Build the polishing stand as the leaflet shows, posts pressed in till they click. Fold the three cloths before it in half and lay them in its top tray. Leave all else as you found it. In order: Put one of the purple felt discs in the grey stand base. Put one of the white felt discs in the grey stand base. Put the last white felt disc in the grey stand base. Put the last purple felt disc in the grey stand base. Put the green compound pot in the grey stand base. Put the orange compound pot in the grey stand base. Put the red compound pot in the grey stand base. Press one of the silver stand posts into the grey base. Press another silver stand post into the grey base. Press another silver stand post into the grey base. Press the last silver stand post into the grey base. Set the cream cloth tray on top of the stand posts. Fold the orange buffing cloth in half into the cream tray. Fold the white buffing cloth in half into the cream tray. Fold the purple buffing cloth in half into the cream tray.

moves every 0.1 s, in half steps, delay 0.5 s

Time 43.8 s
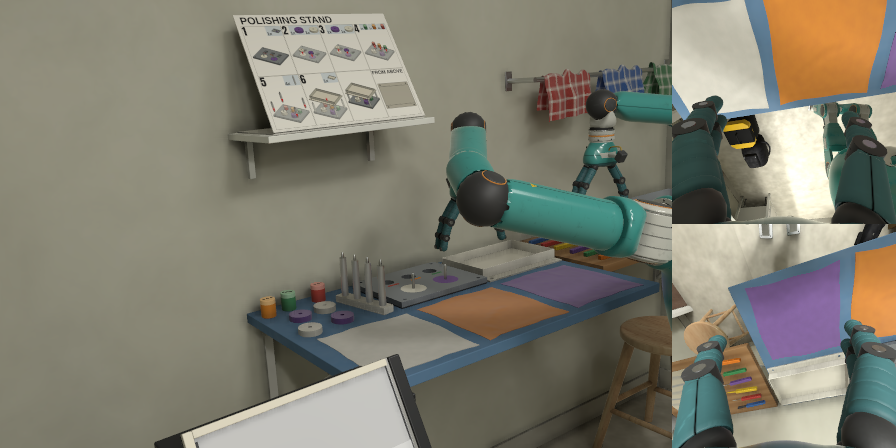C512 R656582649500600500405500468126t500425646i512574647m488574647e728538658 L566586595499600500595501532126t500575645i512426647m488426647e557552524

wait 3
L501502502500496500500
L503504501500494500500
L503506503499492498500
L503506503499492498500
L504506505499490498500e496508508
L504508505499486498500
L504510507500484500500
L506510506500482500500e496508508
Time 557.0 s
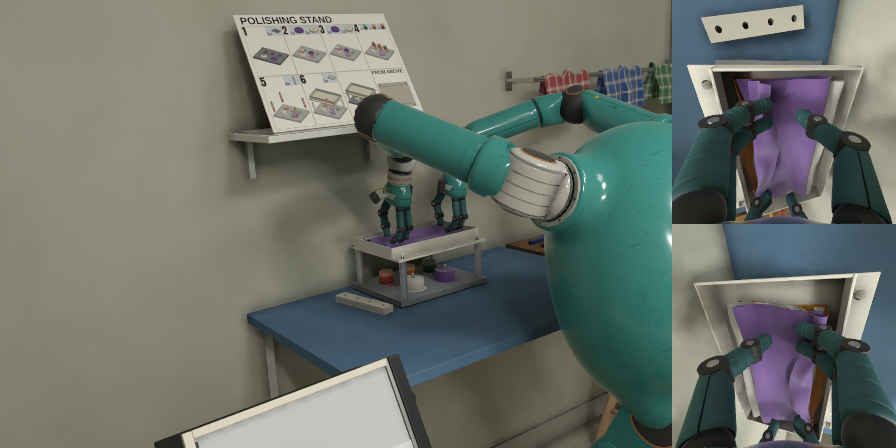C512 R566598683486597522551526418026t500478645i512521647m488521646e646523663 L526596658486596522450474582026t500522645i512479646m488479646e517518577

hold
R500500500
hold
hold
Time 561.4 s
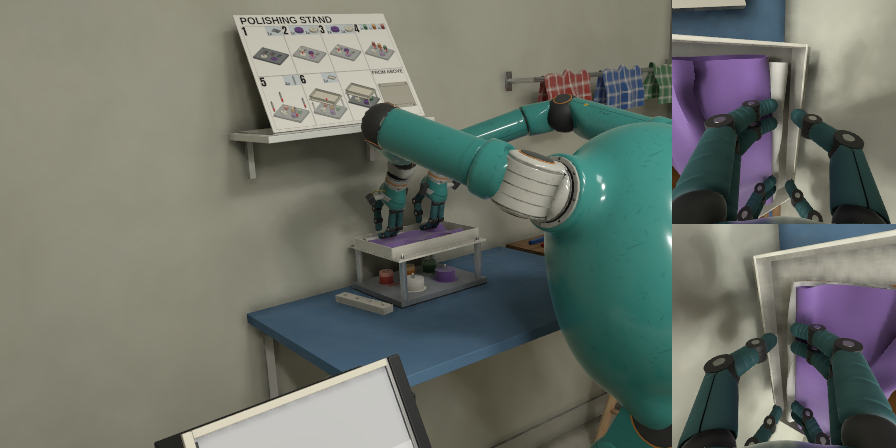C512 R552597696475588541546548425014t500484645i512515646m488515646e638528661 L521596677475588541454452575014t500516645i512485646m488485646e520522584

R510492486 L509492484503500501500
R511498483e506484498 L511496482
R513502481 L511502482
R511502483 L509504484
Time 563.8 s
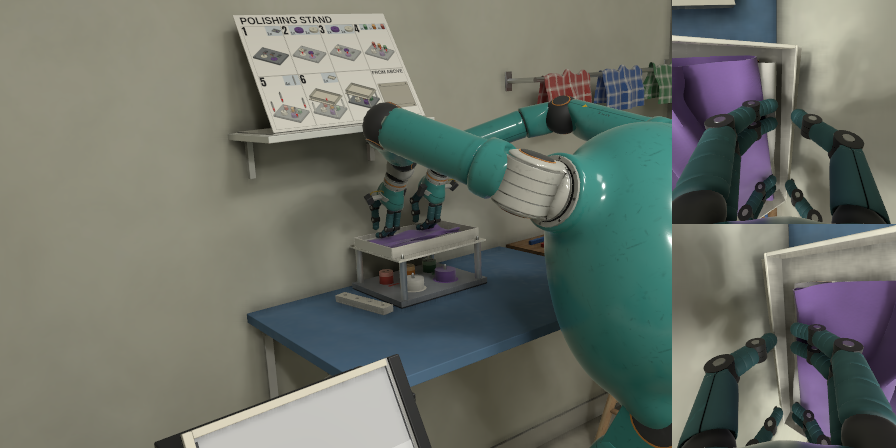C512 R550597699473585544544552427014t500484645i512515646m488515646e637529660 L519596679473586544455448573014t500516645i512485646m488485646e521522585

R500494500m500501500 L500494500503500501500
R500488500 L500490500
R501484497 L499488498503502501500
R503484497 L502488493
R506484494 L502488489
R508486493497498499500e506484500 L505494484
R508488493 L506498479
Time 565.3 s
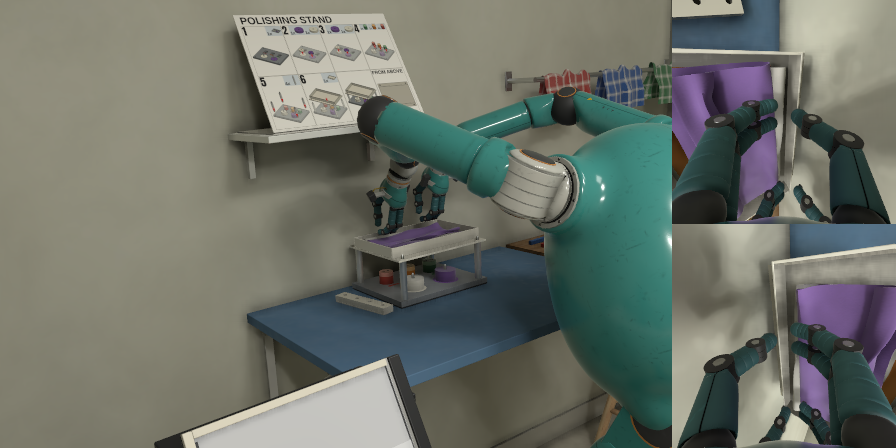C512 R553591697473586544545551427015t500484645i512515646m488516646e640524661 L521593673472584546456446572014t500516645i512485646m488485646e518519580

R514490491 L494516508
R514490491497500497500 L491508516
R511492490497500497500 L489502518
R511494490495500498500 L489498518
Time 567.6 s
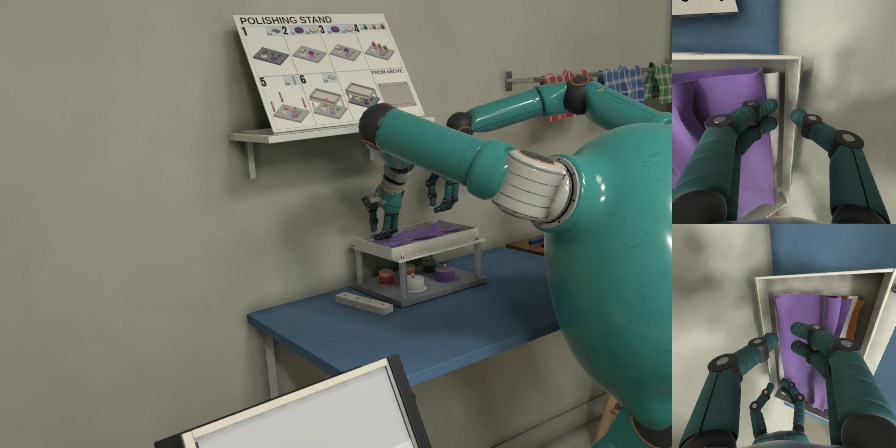C512 R561584690477590537547544424009t500489647i512515649m488515649e648518662 L518597677473586544455448573014t500516645i512485646m488485646e519522583

Rt500501497i500483485m500485485
Rt500488500i500485466m500486466
Rt500483500i500493457m500493456
Rt500482502i500497464
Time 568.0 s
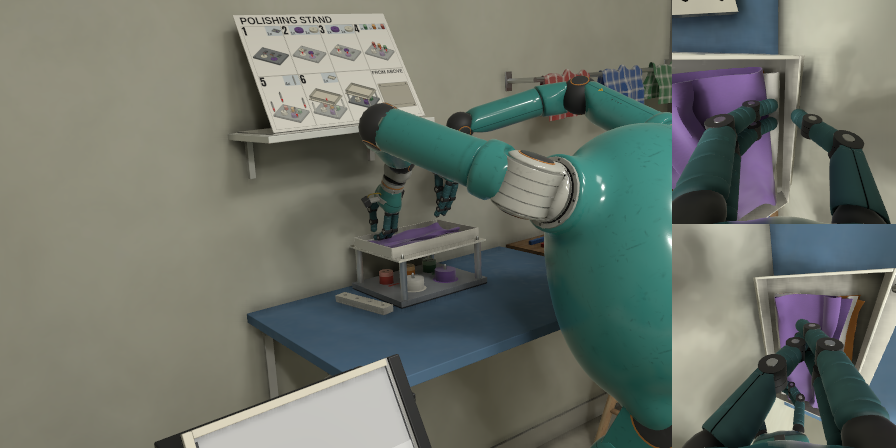C512 R561584690477590537547544424000t500520644i512522657m488521657e648518662 L518597677473586544455448573014t500516645i512485646m488485646e519522583

Rt500480507i500501477
Rt500478513i500498487m500497484
Rt500480514i500498490m500497487
Rt500478516
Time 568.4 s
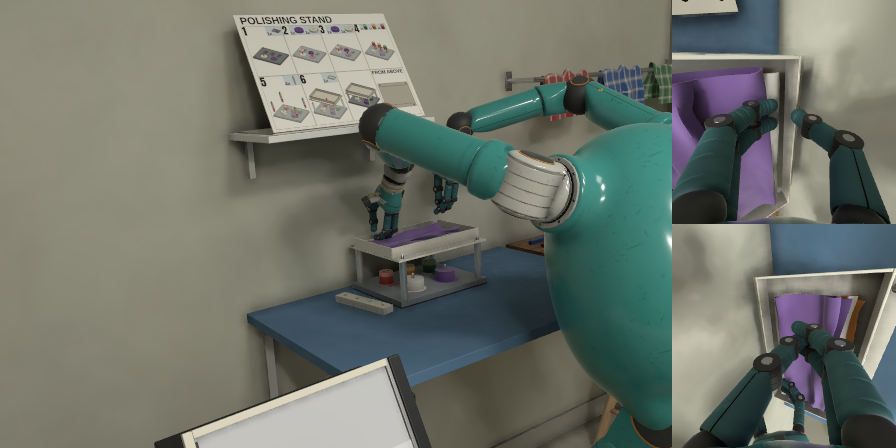C512 R561584690477590537547544424000t500519643i512514647m488515647e648518662 L518597677473586544455448573014t500516645i512485646m488485646e519522583

Ri500499491
Rt500477518m500498489
Rt500476519
Rt500478518i500500492m500499489
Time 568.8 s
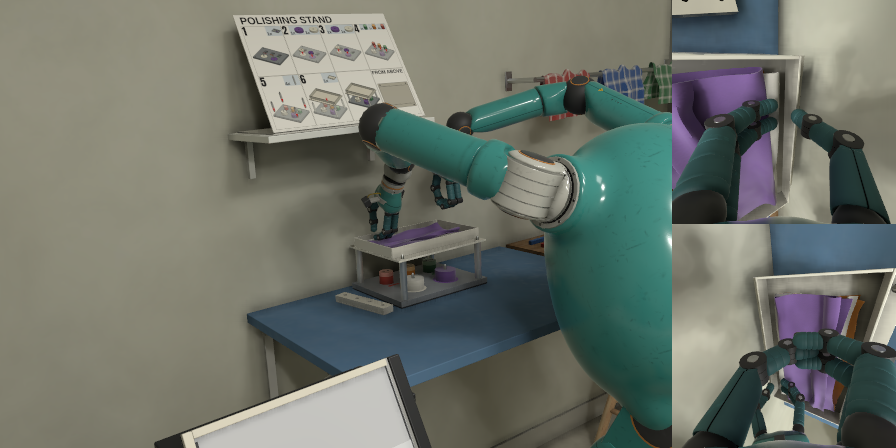C512 R561584690477590537547544424000t500524625i512516622m488517622e648518662 L518597677473586544455448573014t500516645i512485646m488485646e519522583

hold
Rt500474521m500500490
Rt500475519i500500492m500502496
Rt500464525i500504500m500505503
Rt500445529i500520519m500522520
Rt500415528i500547527m500547527
Rt500406520i500560522m500560520
Ri500543508m500542507
Ri500516499
Rt500487494i500505498
Ri500503498
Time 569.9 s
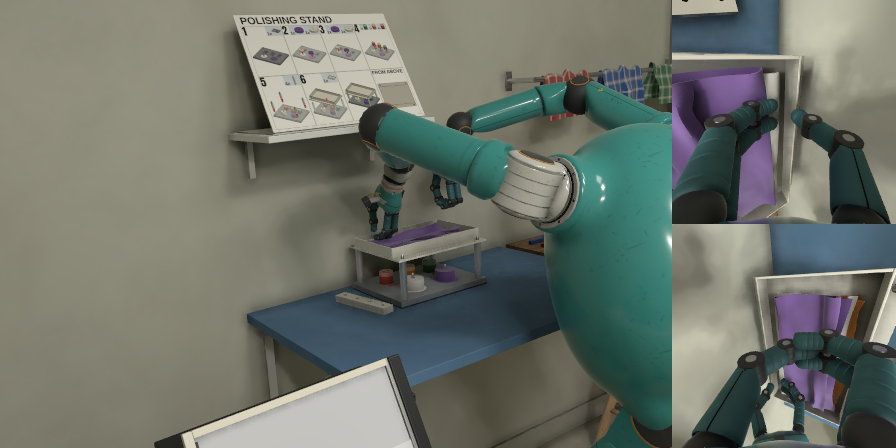C512 R561584690477590537547544424000t500521628i512516625m488518626e648518662 L518597677473586544455448573014t500516645i512485646m488485646e519522583

Rt500497499i500502499m500502499
Rt500516506i500491504m500496502
Rt500552511i500477508m500476509
Rt500582502i500455510m500454511
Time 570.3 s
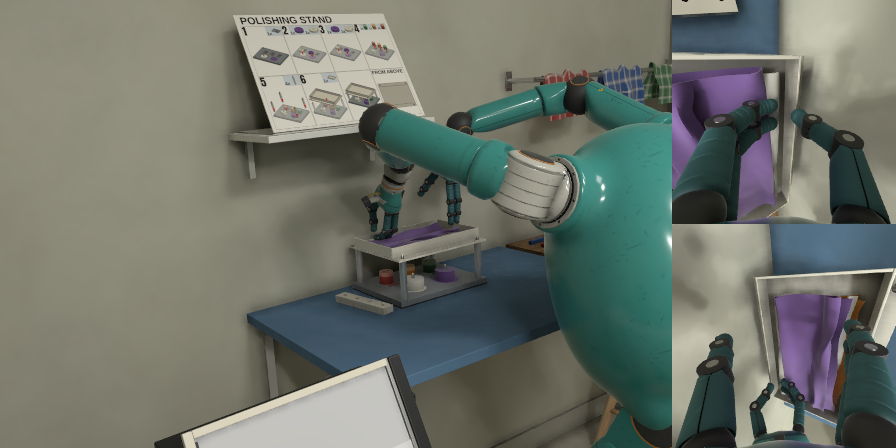C512 R561584690477590537547544424126t500429649i512573648m488578647e648518662 L518597677473586544455448573014t500516645i512485646m488485646e519522583

Rt500597479i500446506m500443507
Ri500459502m500455502
hold
Rm500492499
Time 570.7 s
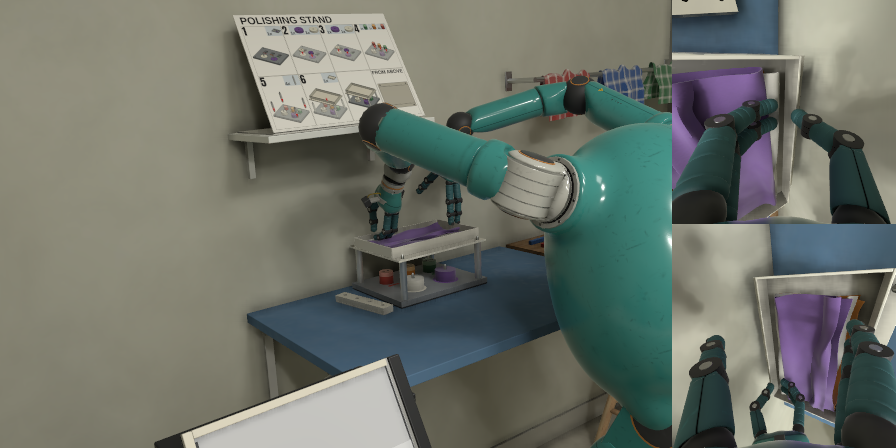C512 R561584690477590537547544424126t500426647i512575647m488578647e648518662 L518597677473586544455448573014t500516645i512485646m488485646e519522583

Rt500511492i500484496m500487496
Rt500497500i500480484m500482485
Rt500484503i500481466m500480466
Rt500479502i500491456m500489456
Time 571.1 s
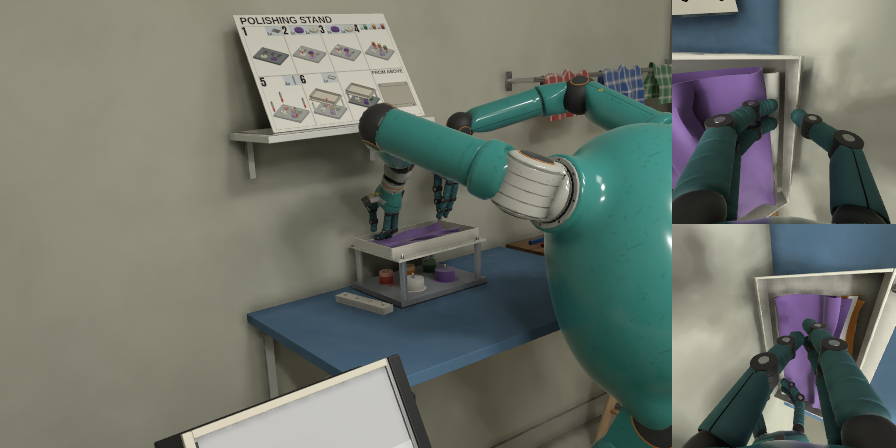C512 R561584690477590537547544424000t500523642i512525657m488526658e648518662 L518597677473586544455448573014t500516645i512485646m488485646e519522583

Rt500479503i500497466m500496463
Rm500502477
Rt500477513i500499484m500500487
Ri500498487m500499490
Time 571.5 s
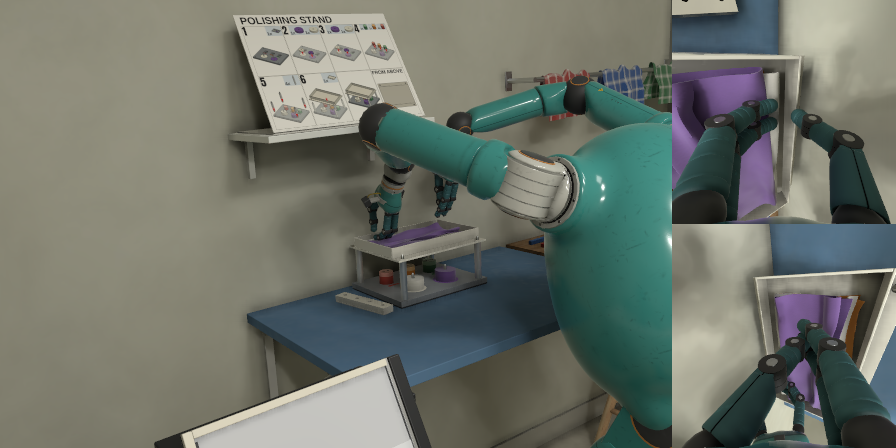C512 R561584690477590537547544424000t500522643i512521655m488521655e648518662 L518597677473586544455448573014t500516645i512485646m488485646e519522583

Rt500483513i500500494m500499491
Rt500470521i500503502m500502500
Rt500442528i500520520m500519519
Rt500413526i500547527m500546527
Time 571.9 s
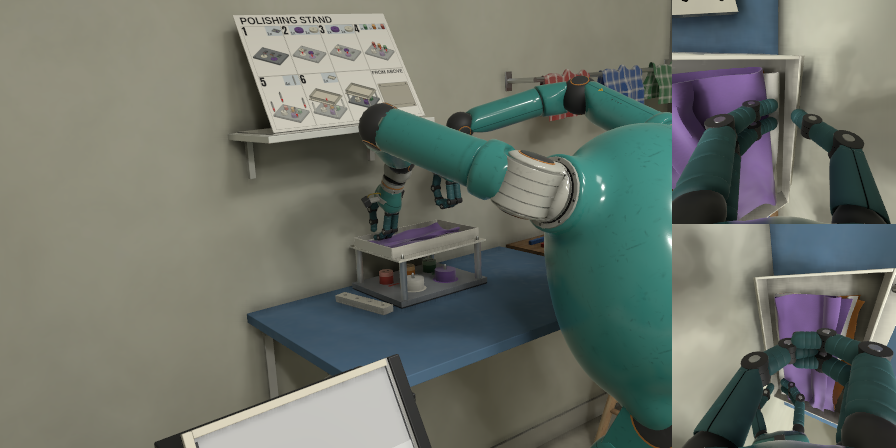C512 R561584690477590537547544424000t500525626i512515623m488515623e648518662 L518597677473586544455448573014t500516645i512485646m488485646e519522583

Rt500404518i500562521m500561522
Rt500438502i500547507m500546508
Rt500474494
Rt500488495m500507498
Rm500504499
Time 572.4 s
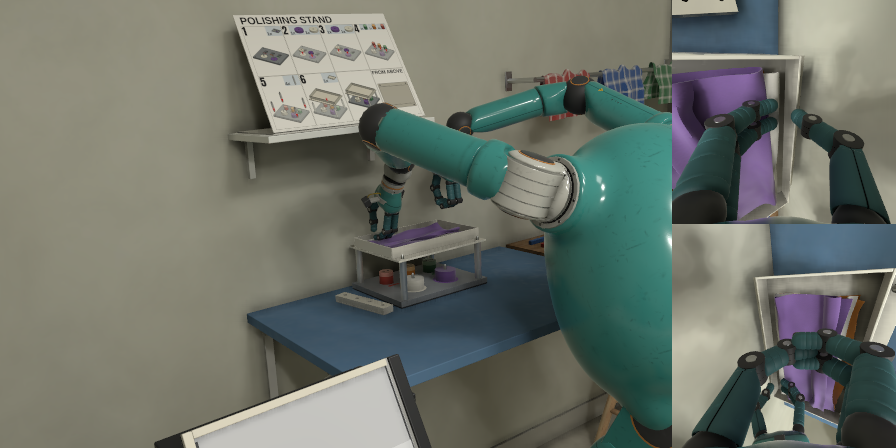C512 R561584690477590537547544424000t500521629i512515626m488514625e648518662 L518597677473586544455448573014t500516645i512485646m488485646e519522583

Ri500501499m500502499
Rt500499499i500500499 Le493512498
Ri500499500 Le482534496
Ri500499500 L500502500e477546493
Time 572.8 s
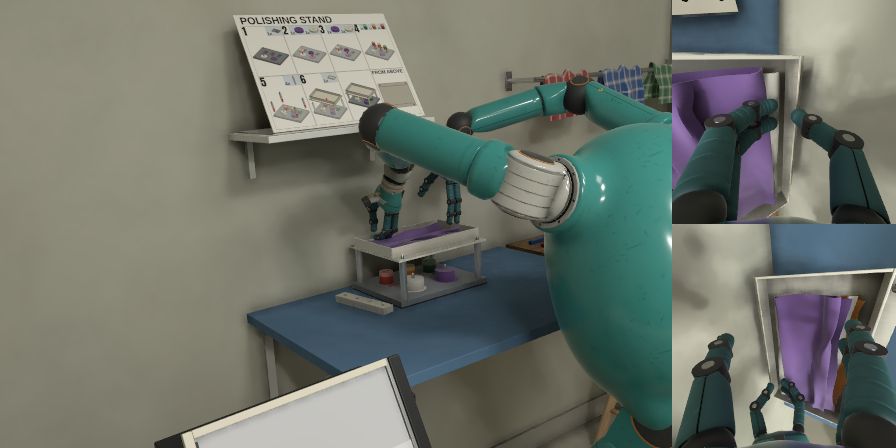C512 R561584690477590537547544424125t500431649i512575648m488572648e648518662 L518597677473586544455448573014t500516645i512485646m488485646e519522583

Le479546494
Rt500501500i500499500m500499500 L501500502e484542495
Le486546496
R500500500 Le488546496
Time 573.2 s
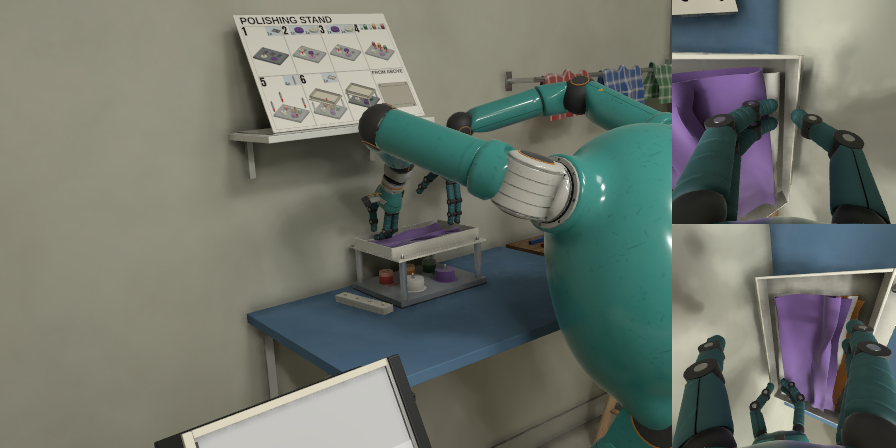C512 R561584690477590537547544424126t500424645i512575647m488575647e648518662 L518597677473586544455448573014t500516645i512485646m488485646e518523582

Le489550498
L502504499e491552499
Le493550498
hold
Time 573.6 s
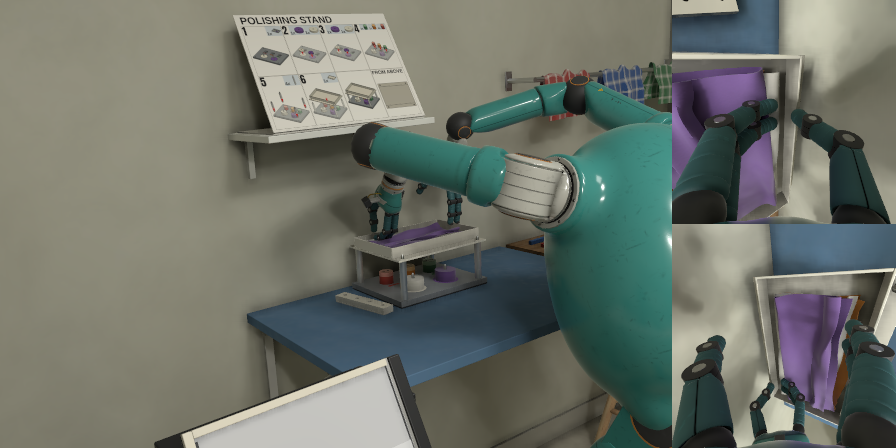C512 R561584690477590537547544424126t500424645i512574647m488575647e648518662 L518597677473586544456448573014t500516645i512485646m488485646e514533581

Le500518500
hold
hold
hold
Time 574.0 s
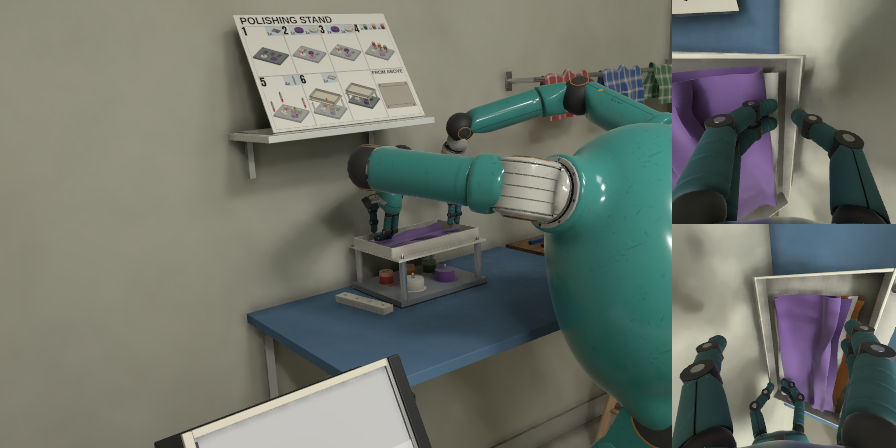C512 R561585690477590537547544424126t500425645i512574647m488574647e647518662 L518597677473586544455448573014t500516645i512485646m488485646e512544580

hold
Rt500501500i500499500m500499500
hold
Rt500502500i500499500m500499500 L500498500
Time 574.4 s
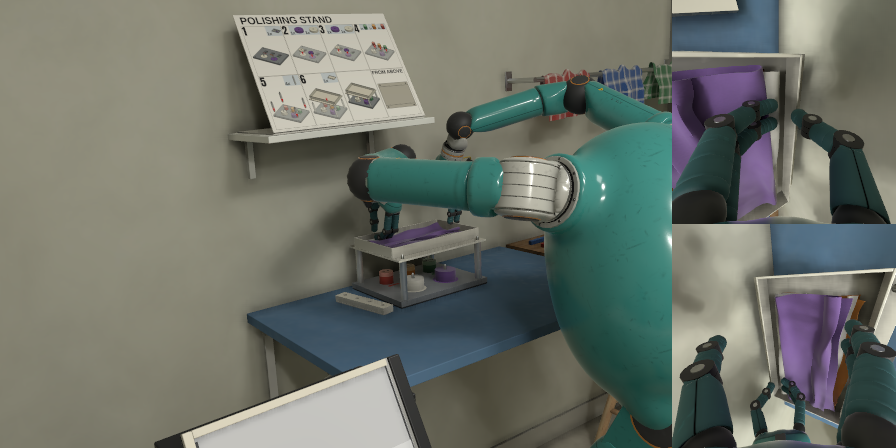C512 R561584690477590537547544424126t500425645i512574647m488574647e648518662 L518597677473585544456448573014t500516645i512485646m488485646e511548580

R500500500499500498500t500503501i500499500m500499500 L500496500
Rt500501500i500500499 L500496500
R499502498t500504500i500496500m500496500 L500494500
Rt500504500i500496500m500496500 L499494498
R502502499497500499500t500504500i500495500m500496500 L499492498
R502502499t500503500i500496500m500496500 L500492500m500499500
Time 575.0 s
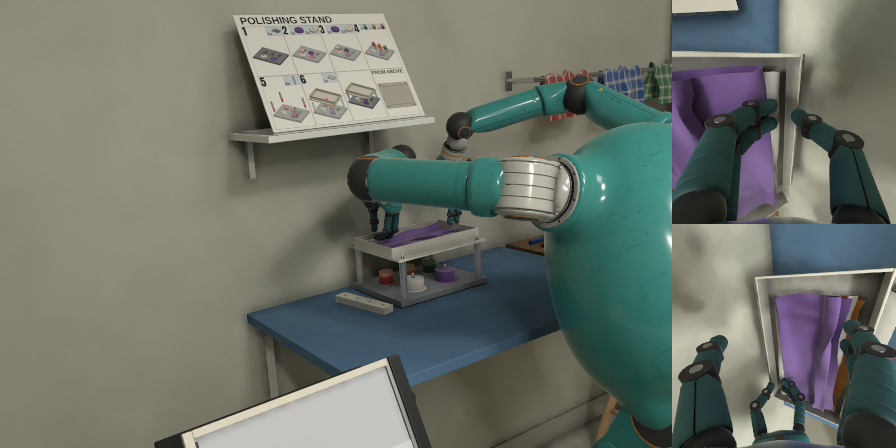C512 R561584690477590537547544424126t500427646i512573647m488573647e648518662 L518597677473585544456448573014t500516645i512485646m488485646e511548580

Rt500503500i500496500m500496500 L500492500
R502502499t500504500i500495500m500495500 L500494500
R502502499497502499500t500508500 L499494498
R500502500t500504499i500495499m500495499 L499494498
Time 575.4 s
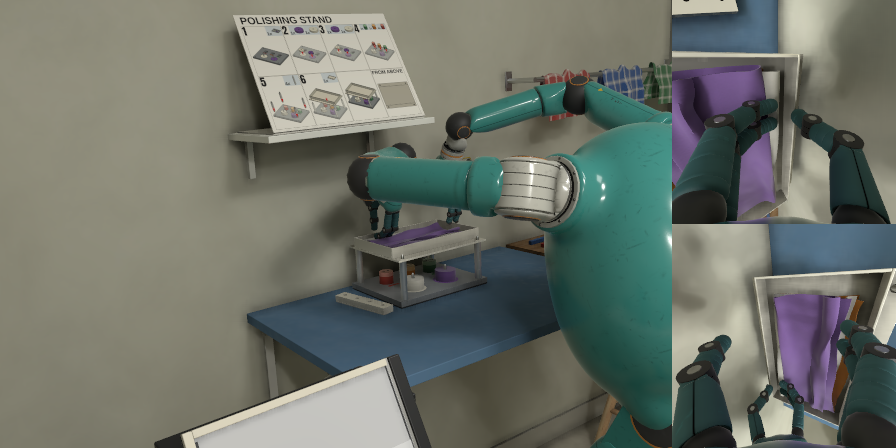C512 R561584689477590537548543423120t500431646i512568647m488568647e647518662 L518596677473585544456448573014t500516645i512485646m488485646e511547580

R499502498t500508499m500491499 L501494497
R501502497499500498500t500507500i500495500m500495500 L501494497
R502502499t500508500i500495500m500495500 L503494497
R502504499497500499500t500507500i500493500m500495500 L504496494499500498500i500499500
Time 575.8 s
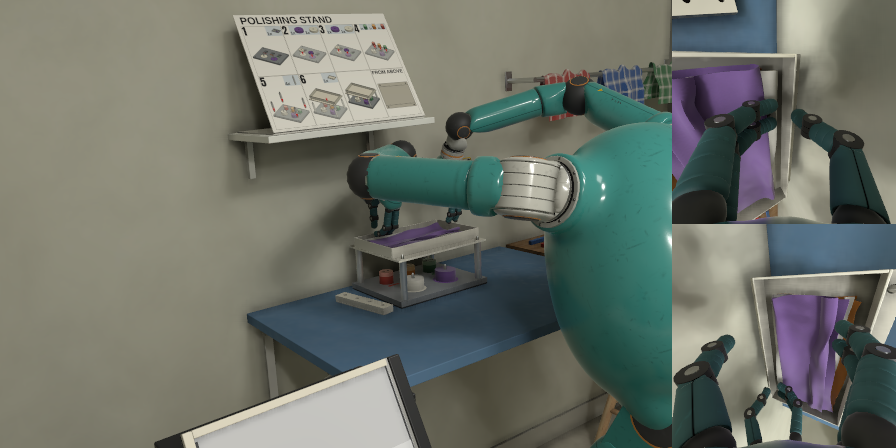C512 R562585689478591536548542423110t500436646i512563647m488563647e647518662 L518594677473585544456448573015t500516645i512485646m488485646e511547580

R501506497497500499500t500506500i500495500 L504496492
R501504497497500497500i500495500m500495500 L505498490
R499502498497500497500t500503500i500495500m500495500 L505500490
R499504498497500499500t500504500i500495500m500495500 L505500490497500499500
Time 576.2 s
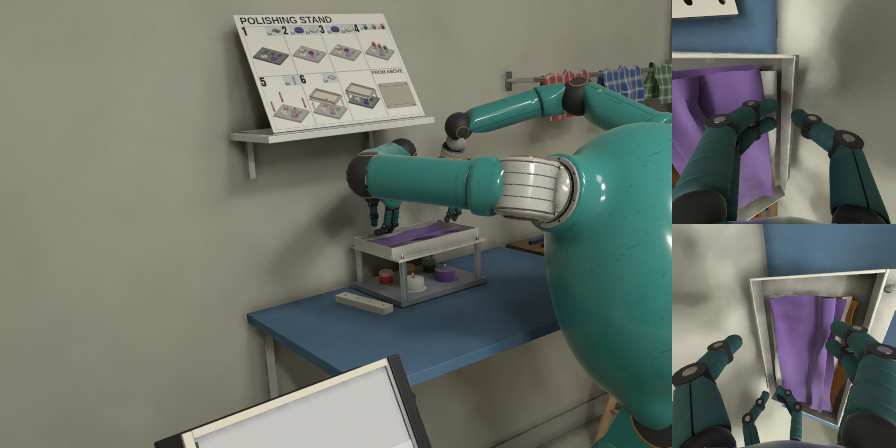C512 R562585689479591535548540422095t500445646i512557647m488556647e647518662 L518593676473585544456448573015t500516645i512485646m488485646e511546580

R502504499497500499500t500501500i500495500m500495500 L505498490
R502504499496500499500t500506500i500495500m500495500 L505498490
R502504499496500499500t500501500i500495500m500495500 L502498489
R501504497497500497500t500506500i500495500m500495500 L504500488497500499500
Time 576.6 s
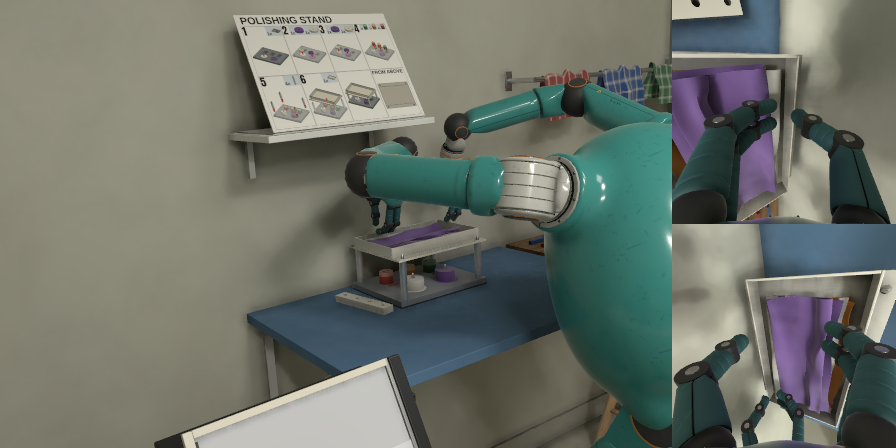C512 R562586689481592533548538421082t500451646i512551647m488550647e646519662 L519592674473586544455448573015t500516645i512484646m488485646e510545579

R501504497t500506500i500495500m500495500 L505500490
R501506497497500499500t500504500i500495500m500495500 L506498492
R502506499497500499500t500505500i500495500m500495500 L505498490
R502504499497500497500t500505500i500495500m500495500 L505498490497500499500
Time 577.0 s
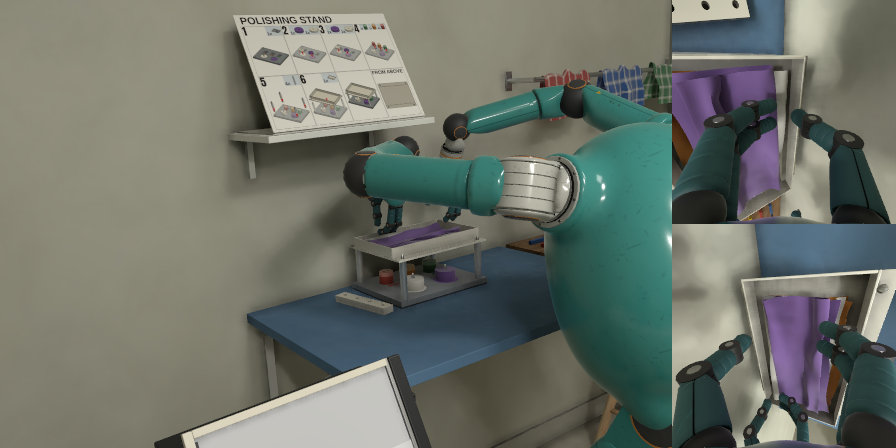C512 R562587688481593530549536420073t500455646i512545646m488544646e646520662 L520592672474586543455449574015t500516645i512484646m488485646e509545578

R500504500497500497500i500495500m500495500 L502500489
R500504500497500499500t500505500i500495500m500495500 L505500490
R501506497497500499500t500505500i500495500m500495500 L505500490499500498500
R501506497496500499500t500505500i500495500m500495500 L505500490
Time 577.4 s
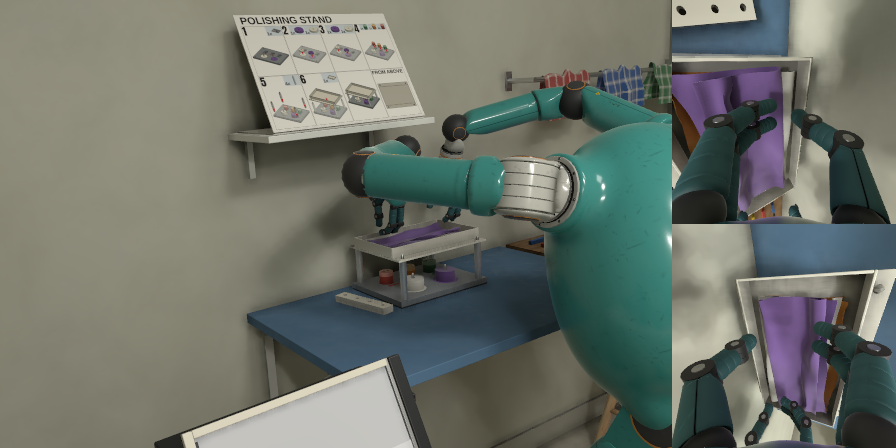C512 R563588688483594528549533419061t500461646i512539646m488538646e645521662 L521592669474587543455450574015t500516645i512484646m488485646e508545576

R501506497495500498500t500505500i500495500m500495500 L505500490497500499500
R502506499497500497500t500505500i500495500m500495500e497498497 L505500490
R502508499497500497500t500505500i500495500m500495500 L505500490497500499500
R501508497497500497500t500505500i500495500m500495500 L505500490497500499500
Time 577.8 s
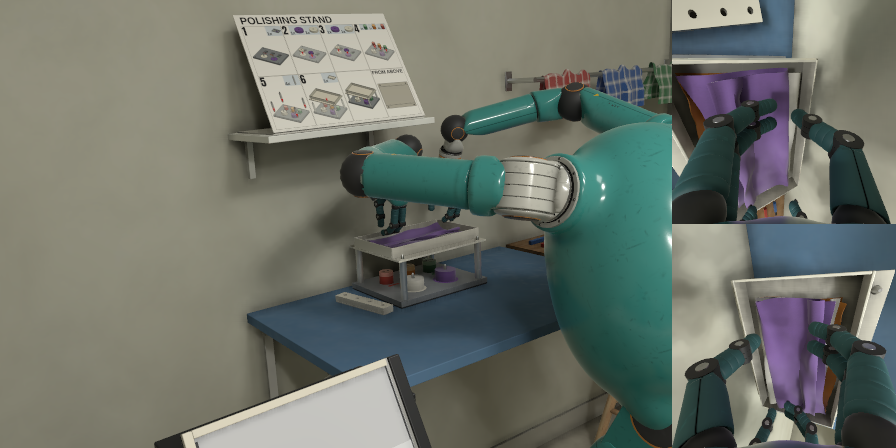C512 R563589688484595527550531419051t500466646i512534647m488533647e645522662 L522592667475587542454451575015t500516645i512484646m488485646e508544575

R501510497495500498500t500505500i500495500m500495500 L505500490497500499500
R502510499t500505500i500495500m500495500 L505500490497500497500
R502510499495500498500t500505500i500495500m500495500 L505502490
R502510499t500505500i500495500m500495500 L505502490497500499500
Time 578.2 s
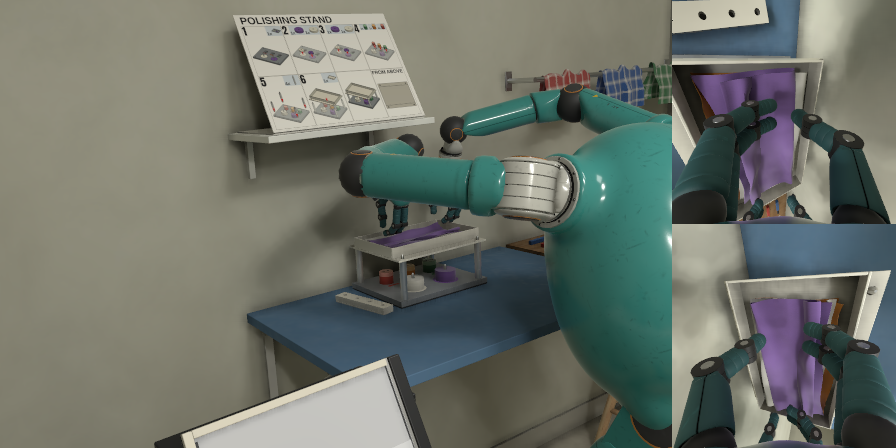C512 R563591687486596524550528418039t500472646i512529647m488528647e644522662 L523592665476588541454453575015t500516645i512484646m488485646e507544574

R499510498495500498500t500504500i500495500m500495500 L504504492495500498500
R500510500494500496500t500501500i500498500m500499500 L503508497492500496500
R501512502494500494500t500504499i500497499m500497499 L502510499492500496500
R500512500492500496500t500501500i500498500m500498500 L500512500492500496500
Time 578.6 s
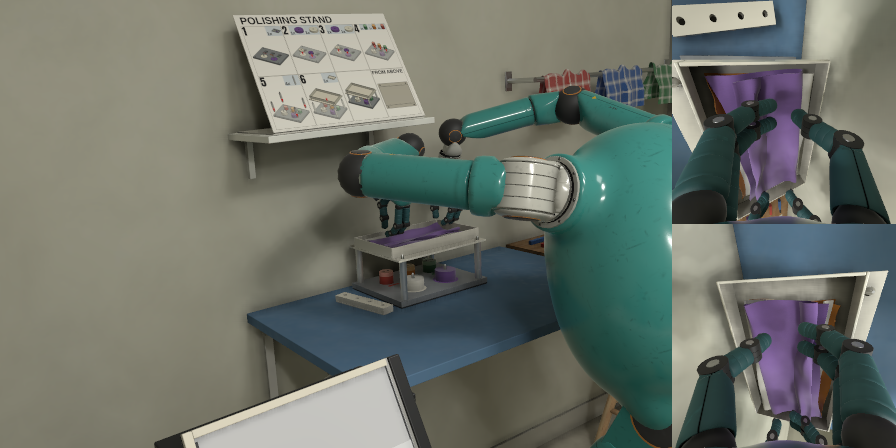C512 R564593687488597520551524417026t500479646i512522647m488521647e643524662 L524592662477589539453455576015t500516645i512484646m488485646e507544573

R500510500492500496500t500504499m500497500 L498512501492500494500
R499508503494500496500t500506498i500495499m500495499 L498512501492500494500
R498508501494500496500t500499500i500499500m500500501 L498510501492500494500
R498508501494500496500m500501500 L501510502492500494500
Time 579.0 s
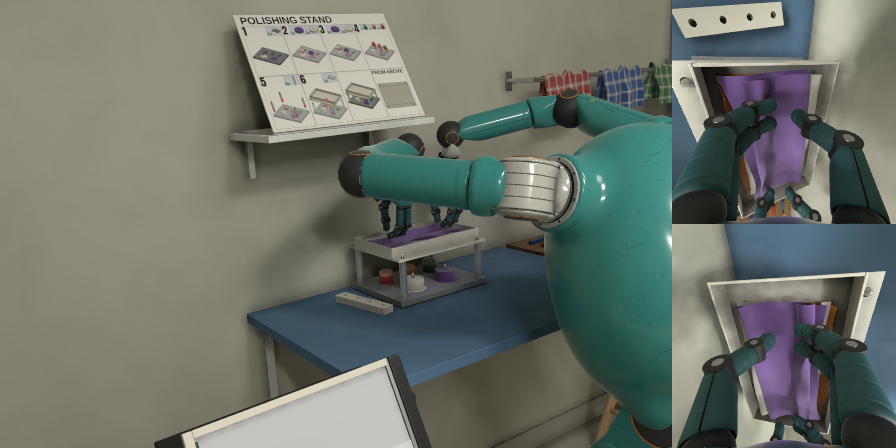C512 R564595686490598517551519416019t500482646i512518647m488518647e642526662 L525593661479591535452459578015t500516645i512484646m488485646e507544573

R500506500492500496500 L499508503489500493500
R500506500492500496500m500501500 L499504503487500492500
R501504502492500494500 L499502503485500493500
R499502503492500494500 L499502503484500491500
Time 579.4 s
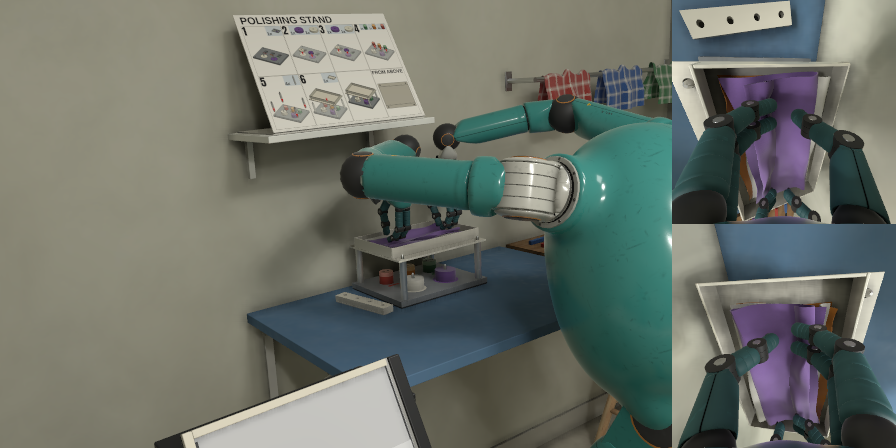C512 R564597687493599512552514415011t500487644i512515646m488514646e639529662 L525595661482594530451465580015t500516645i512484646m488485646e508545575

R498502501492500494500 L499502503484500491500
R498502501492500494500 L499502503485500493500
R498502501492500494500 L499504503484500491500
R499502503492500496500 L499502503484500491500
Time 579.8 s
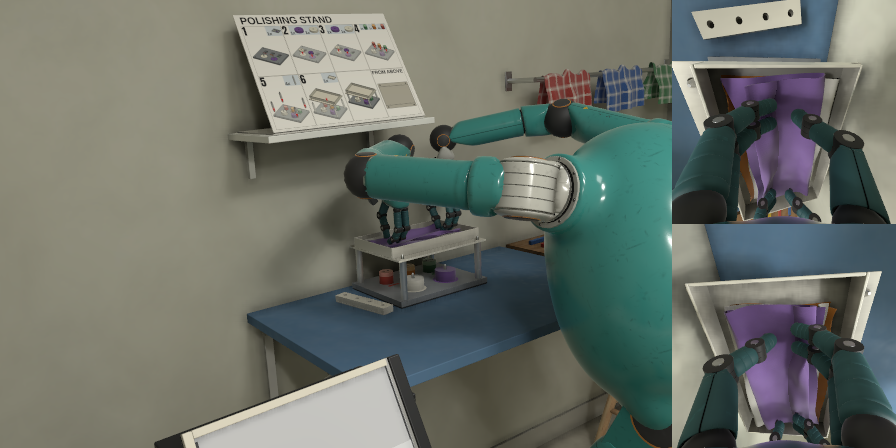C512 R564598687497600506552507415015t500483645i512515646m488516646e637531661 L525597662488597521449475583015t500516645i512484646m488485646e510546578

R499502503492500496500 L497502503484500491500
R501502502492500494500 L499502503487500492500
R498502501492500494500 L499504503487500492500
R498502501494500496500 L499502503487500492500
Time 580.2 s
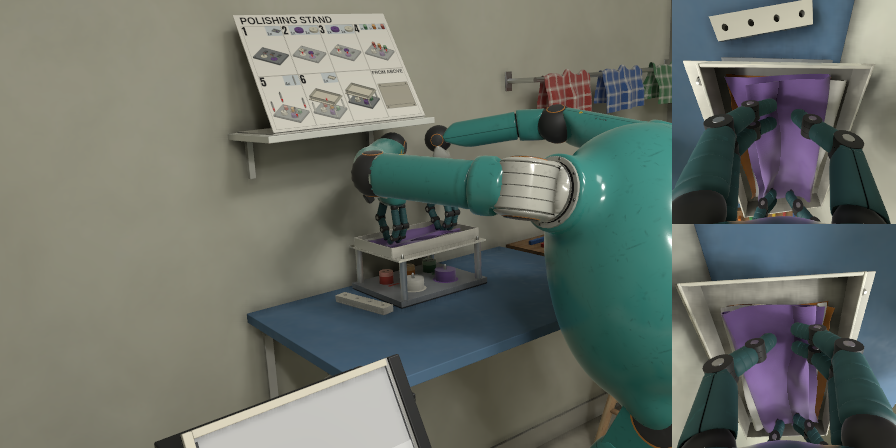C512 R564599687501600500552500415016t500483645i512515646m488516646e633534659 L525598662494599510448489585015t500516645i512484646m488485646e514546583

R500502500494500496500 L499502503487500494500
R500502500494500496500 L500502500490500495500
hold
L498500501497500499500
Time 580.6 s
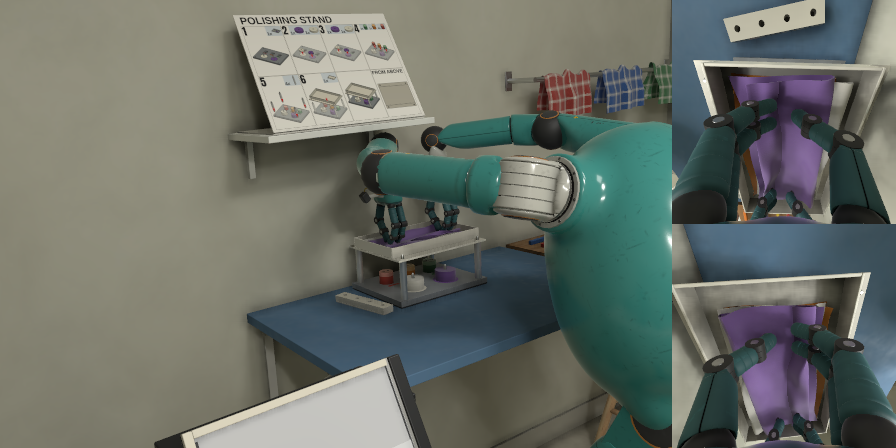C512 R564599687504600494552492415016t500483645i512515646m488516646e628537657 L525598662502600498448502585015t500516645i512484646m488485646e519546589

hold
R501500502500500500500
hold
hold
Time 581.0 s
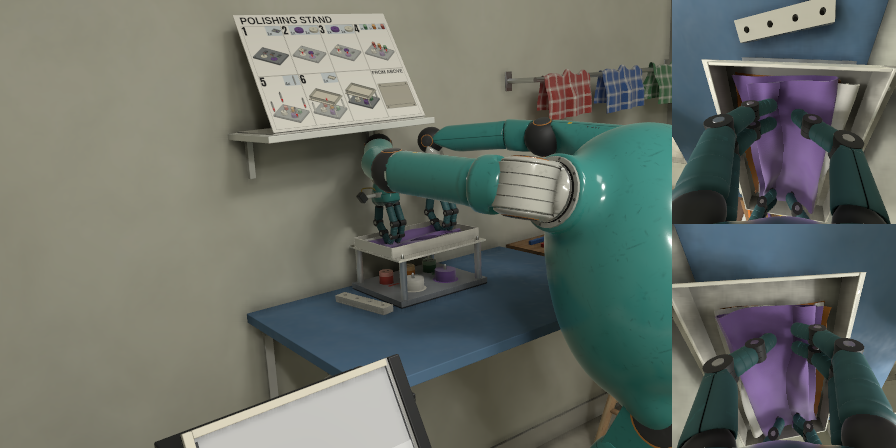C512 R564600687507599489552487415016t500483645i512515646m488516646e622541652 L525599662507599490448512585015t500516645i512484646m488485646e524547594

hold
hold
R502502499 L500502500
L500504500
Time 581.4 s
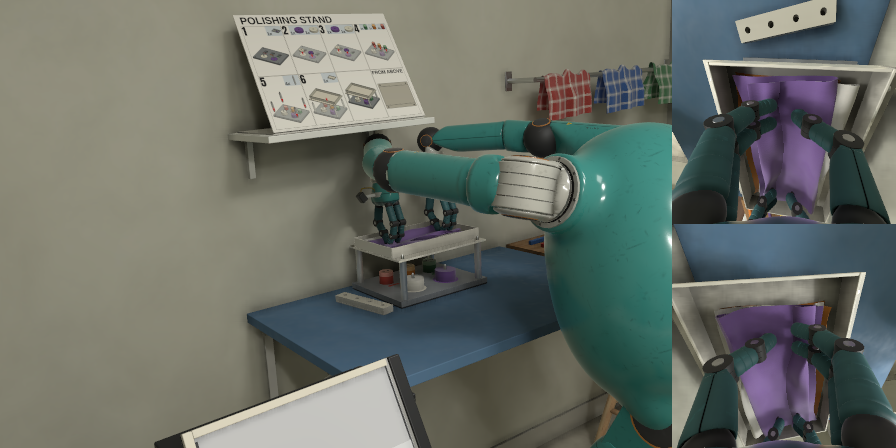C512 R564600687507599489552487415016t500483645i512515646m488516646e621541652 L524599662507599489448513585015t500516645i512484646m488485646e525546595

R500502500 L500504500
R499504498 L502504499
hold
R500502500 L499502498
R500502500 L500502500
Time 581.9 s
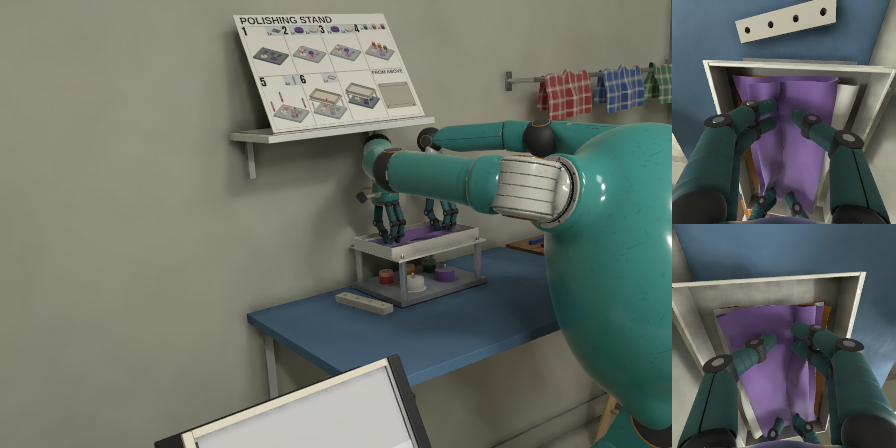C512 R564600687507599489552487415016t500483645i512515646m488516646e622541652 L524599662507599489448513585015t500516645i512484646m488485646e525547595

R500504500 L500504500
L500504500
R500504500
R500502500 L500502500
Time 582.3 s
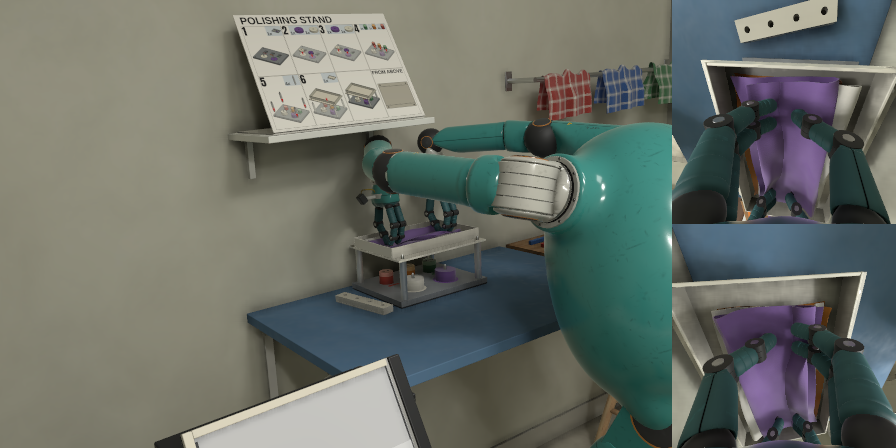C512 R564600687507599489552487415016t500483645i512515646m488516646e622541652 L525600662507599489448513585015t500516645i512484646m488485646e525547595

hold
hold
Lm500499501
hold
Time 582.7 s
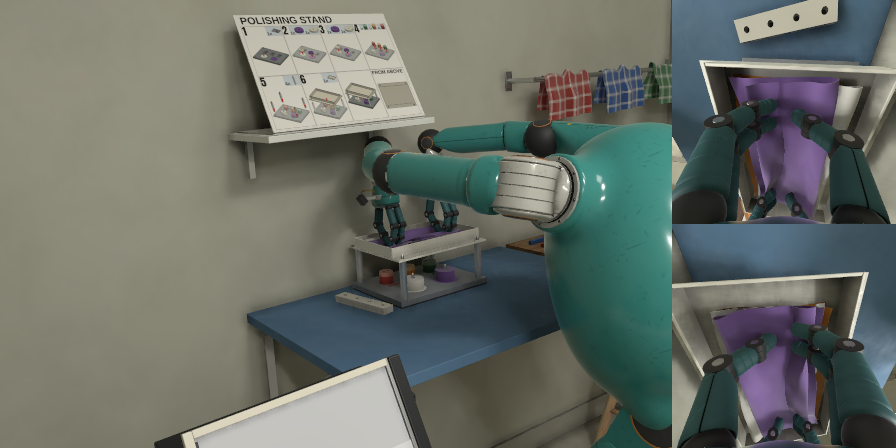C512 R564601687507599489552487415016t500483645i512515646m488516646e622542652 L524600662507599489448513585015t500516645i512484646m488485646e525547594

R500502500498498501500 L500502500498498501500
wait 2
R500502500
Lt500501500
R500502500t500500501 L500502500
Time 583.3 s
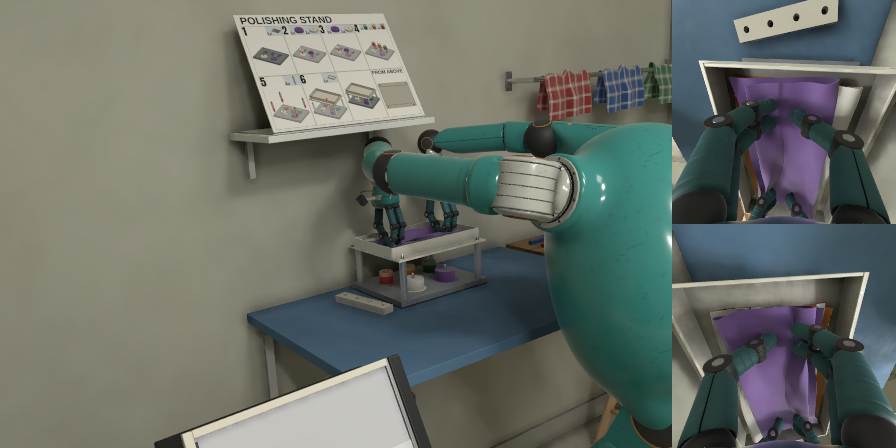C512 R564601687507599489552487415016t500483645i512515646m488516646e622542652 L524600662507599489448513585015t500516645i512484646m488484647e525547594

Rt500498501i500502501m500502500 Lt500503500i500498500m500497500
Ri500503501 L499502498
R501502497503500501500 L501502497502500499500t500503500m500496500
Rt500496500i500504500m500502500 L503502497t500505500i500497500m500495500
R503502497503500501500m500501500 L503502497503502501500t500505501m500494501
R502502495t500494500i500506500m500503500 L502502495t500507501i500496501m500492501
L501502496503500501500t500507501m500492501
